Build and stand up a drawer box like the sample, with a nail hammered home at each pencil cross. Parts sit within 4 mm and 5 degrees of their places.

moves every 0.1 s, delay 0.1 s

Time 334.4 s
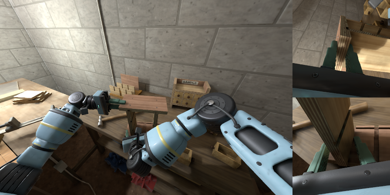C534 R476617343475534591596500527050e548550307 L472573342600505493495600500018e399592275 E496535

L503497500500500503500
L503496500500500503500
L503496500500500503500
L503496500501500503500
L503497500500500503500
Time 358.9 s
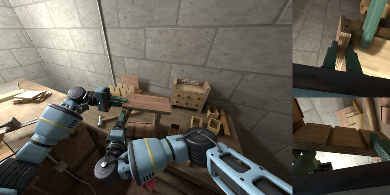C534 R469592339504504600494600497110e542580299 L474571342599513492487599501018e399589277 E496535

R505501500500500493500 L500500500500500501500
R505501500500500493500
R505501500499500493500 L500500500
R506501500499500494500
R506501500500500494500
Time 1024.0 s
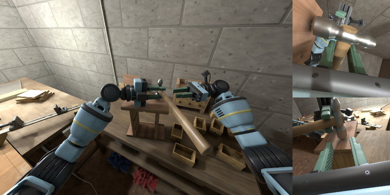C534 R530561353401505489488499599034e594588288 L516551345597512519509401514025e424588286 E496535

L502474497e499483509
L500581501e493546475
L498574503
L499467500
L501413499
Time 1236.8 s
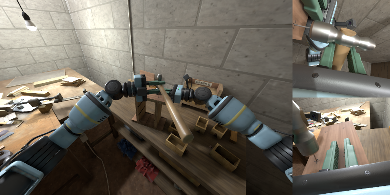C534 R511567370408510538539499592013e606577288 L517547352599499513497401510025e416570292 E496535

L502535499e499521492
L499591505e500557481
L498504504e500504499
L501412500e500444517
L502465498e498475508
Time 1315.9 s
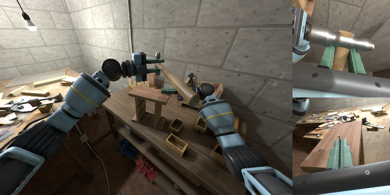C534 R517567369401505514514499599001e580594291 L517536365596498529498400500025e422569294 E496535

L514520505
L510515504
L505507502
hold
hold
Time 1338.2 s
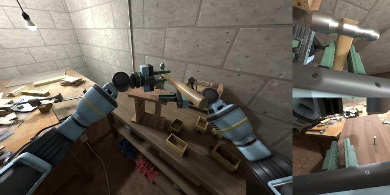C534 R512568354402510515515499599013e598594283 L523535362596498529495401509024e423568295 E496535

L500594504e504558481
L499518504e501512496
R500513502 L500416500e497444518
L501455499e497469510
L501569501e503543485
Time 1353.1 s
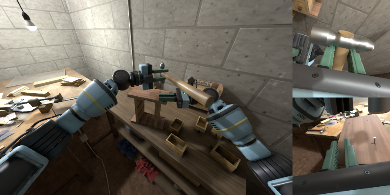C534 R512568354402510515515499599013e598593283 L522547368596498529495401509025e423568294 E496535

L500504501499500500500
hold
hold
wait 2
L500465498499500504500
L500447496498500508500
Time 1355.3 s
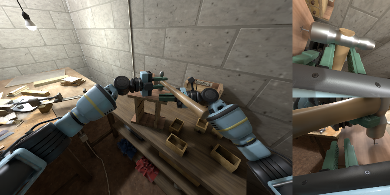C534 R512568354402510515515499599013e598593283 L521542367596505529502401511025e421558296 E496535

L500592502e501557488
L498541504e500527495
L500424502e500451509
L501440500e498458508
L502545499e500528494
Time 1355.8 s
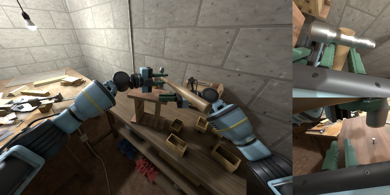C534 R512568354402510515515499599013e598593283 L521537367596505529502401511025e421557296 E496535

L499590504e501558489
L498492504e500496501
L501416500e499440511
L502473498e498480504
L501585501e501554488
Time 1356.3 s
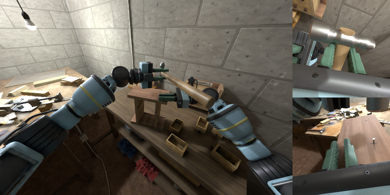C534 R512568355402510515515499599013e598594284 L521539367596507529504401511025e420559297 E496535

L498563505e500541492
L499442503e499464506
L501428500e498450510
L502521498e500513497
L499595503e502561487
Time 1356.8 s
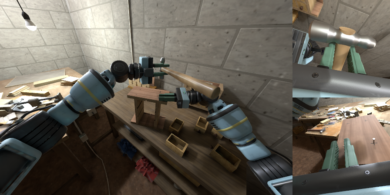C534 R512568355402510515515499599013e598594284 L521546367596507529504401511025e420563296 E496534

L498539505e500526494
L500469501e497477505
L501466500
hold
hold
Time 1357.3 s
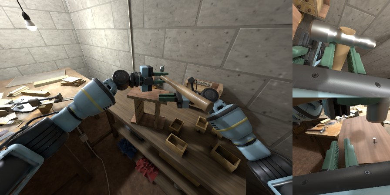C534 R512568355402510515515499599013e598594284 L521548367596507529504401512025e420564295 E496535

hold
hold
L501499501
hold
L501500501
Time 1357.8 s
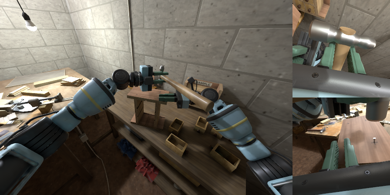C534 R512568355402510515515499599013e598594283 L521548367596506529503401512025e420564295 E496535

hold
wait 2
L499465498499500501500
L498446495498501502500
L498509496e494500499
L499600502e497559488
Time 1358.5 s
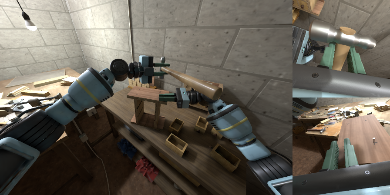C534 R512568355402510515515499599013e598594284 L521535365596508528505401512025e419558296 E496535

L499561504
L500442502499500499500
L501427501e500449510
L502520499e498509498
L500594503e499558489
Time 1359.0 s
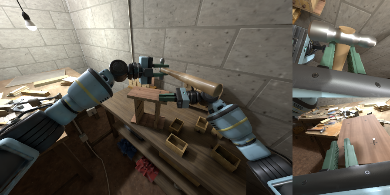C534 R512568355402510515515499599013e598594284 L521539365596509528506401513025e418561296 E496535

L498517504e499512498
L500417501499500501500e501444509
L501456499e499469505
L502568499e500543491
L499580505e500552491
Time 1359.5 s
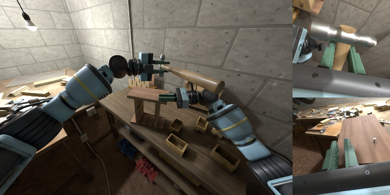C534 R512568355402510515515499599013e598594284 L521553366595510528506401514024e418565295 E496534

L499467504e500480504
L501420500e499443510
L502495497e499496500
L500592502e501559488
L498542505e500528495
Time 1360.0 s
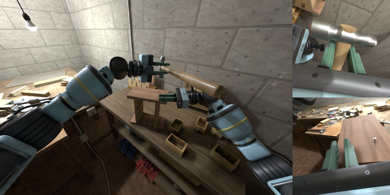C534 R512568355402510515515499599013e598594284 L521550365595511528507401514024e419568295 E496534

L499426502e500452509
L501439500e498457508
L502547500e500528494
L499590505e501558489
L498494505e500497501
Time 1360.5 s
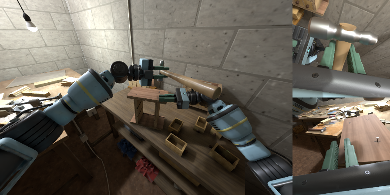C534 R512568354402510514514498599014e598594284 L521557365595510528506401514025e419570294 E496534

L501417500e500442511
L502473499e499481503
L501586502e501554489
L498562506e500541493
L499444503e500465507
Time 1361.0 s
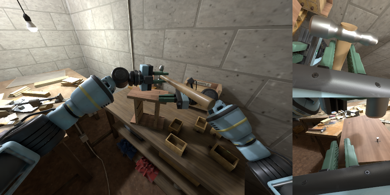C534 R512567354402510514514498599013e598594284 L521558365596508528504401513026e419570294 E496534

L501428501e499450509
L502524499e500514497
L499595504e501561488
L498541505e500527495
L501470501e498477505
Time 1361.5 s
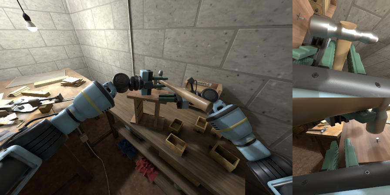C534 R512568354402510514514499599014e598594283 L521558365596506528503401512025e419570294 E496535

L502467500e498474505
Le499490501
L499501503
L499501503
hold
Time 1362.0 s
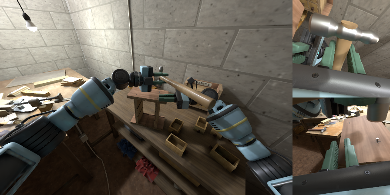C534 R512568354401510514514499599014e598594284 L521549365596509528505401514024e419563295 E496535

hold
L500500502
L500500502500501500500
L499500499500505500500
L499500496500510501500
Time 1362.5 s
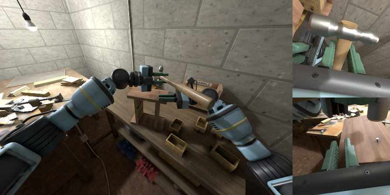C534 R512568354401510514514499599014e598594284 L521549365596510525506401514024e420564295 E496535

L499500495500512501500
L499499495500512501500
L500499497500508501500
hold
L500500502
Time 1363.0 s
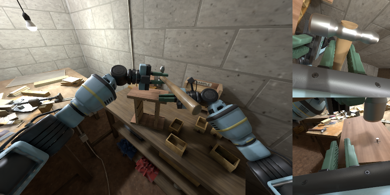C534 R512568354401510514514499599014e598594284 L521549362599511509510401512024e425563296 E496535

hold
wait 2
L500501503
L499502503
hold
hold
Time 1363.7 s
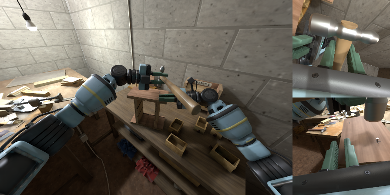C534 R512568354401510514514499599014e598594284 L520549362599511509510401512024e425563296 E496535

hold
L500466502e500478503
L500447501e502466505
L501512501e499507499
L501599504e498559489
L499552505e498532495
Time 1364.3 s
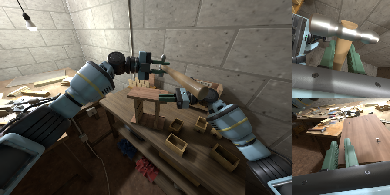C534 R512568354402510514514499599014e598594284 L520549363599512509511401512024e424567296 E496534

L499430501e502458507
L500440500e500461507
L502547499e499527494
L500583505e498549491
L499479504e500488501
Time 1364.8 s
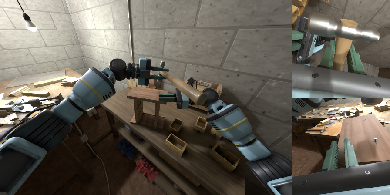C534 R512568355402510515514499599013e598594284 L520557363599512509511401512024e424568295 E496534

L500421500e502450509
L502497497e499498500
L501589502e499553490
L498530506e499519496
L499420502e502451508
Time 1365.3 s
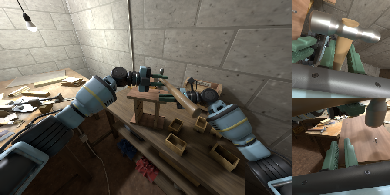C534 R512567354402510515515499599013e598593284 L520558362599510509509401511026e425567295 E496534

L501456499e500472505
L502570499e499541492
L499571505e498542493
L498455503e500473504
L500427500e500454508
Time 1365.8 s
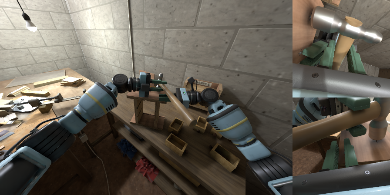C534 R512568354402510515515499599013e598593283 L520555362599511509509401512024e425562296 E496535

L503522497e499512497
L500588503e499552490
L498506505e500505499
L500418501e502450508
L502475498e499484503
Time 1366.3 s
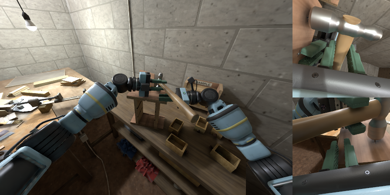C534 R512568354402510515515499599013e598593283 L520547363599510509509401512024e426557296 E496535

L502582500e499547490
L498552506e499531495
L498432503e502460507
L500441500e500463507
L503550497e499529494
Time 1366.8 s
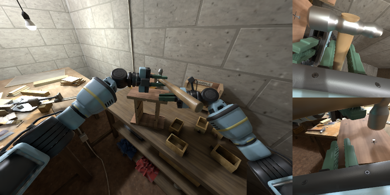C534 R512568354402510515515499599013e598593283 L520538362599510509509401512024e425556296 E496535

L500589504e498553490
L498513504e499509498
L499465502e499476505
L501470499e499481504
Le499494501
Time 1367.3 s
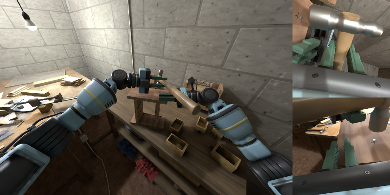C534 R512568355402510515515499599013e598594283 L520550362599511509510401512024e424563296 E496535

hold
hold
hold
L501499501
L501499500
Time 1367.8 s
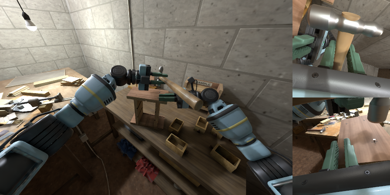C534 R512568354402510515515499599013e598594283 L520549362599512509510401512024e424563296 E496535

hold
hold
hold
L500489501
L500479500501500500500
